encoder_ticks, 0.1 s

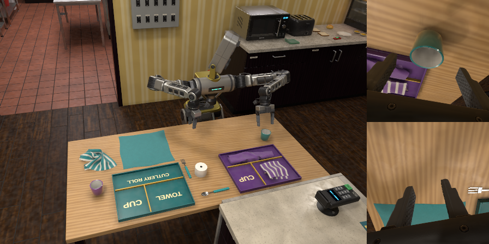R joints 140 54 -124 103 -62 93 -59, 409 -281 157, 0 0 -100, 99 17 0, 40. L joints 121 55 -107 119 87 -77 64, 455 210 109, 42 -1 -91, 1 100 -1, 90. Torso joints 290. Base. Camera 1708 -798 1178, -77 27 -58, 30 95 4
3639,2665,640,3215,1342,3110,1377,40,3421,2677,834,3405,3038,1167,2771,90,290,0,0,2048

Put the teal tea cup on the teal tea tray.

3639,2665,640,3214,1342,3110,1377,40,3413,2675,831,3403,3030,1173,2771,90,290,0,0,2048
